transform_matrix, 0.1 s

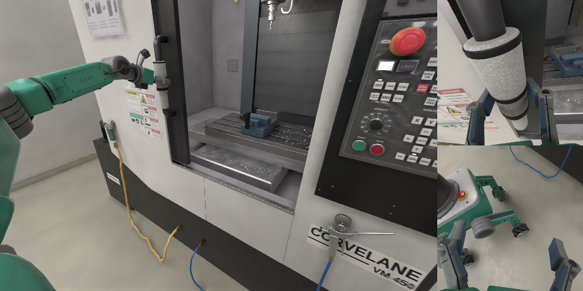R 210 -303 485, 15 69 -71, 74 -55 -38, 116. L 645 770 1199, 94 17 -31, 17 -98 0, 47. Base. Head 38 26. Camera 117 53 1314, 71 55 -44, 61 -79 -1
right matrix: 0.655 0.742 0.145 0.210 0.471 -0.551 0.688 -0.303 0.591 -0.382 -0.711 0.485; gripper: 0.116
left matrix: 0.305 0.174 0.936 0.645 0.054 -0.985 0.165 0.770 0.951 0.001 -0.310 1.199; gripper: 0.047
base: 0.000 0.000 0.000
head: 0.662 0.455

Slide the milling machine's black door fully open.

right matrix: 0.654 0.742 0.146 0.209 0.472 -0.552 0.688 -0.302 0.591 -0.380 -0.711 0.486
left matrix: 0.304 0.197 0.932 0.640 0.057 -0.980 0.189 0.784 0.951 -0.005 -0.309 1.200; gripper: 0.037
head: 0.661 0.455
